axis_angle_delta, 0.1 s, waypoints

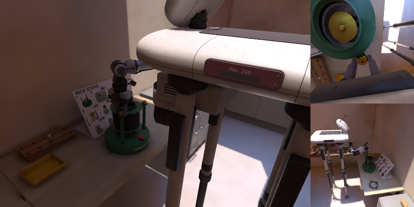R 542 -42 242, 0 -1 -100, -99 -15 0, 32. Base. Camera -98 585 725, 52 -74 -44, -81 -59 3

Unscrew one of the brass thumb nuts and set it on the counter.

position: 0.0 0.0 -0.1; rotation: -0.01 0.01 -1.00 7.3; gripper: 0.0
base: 0.0 0.0 0.0
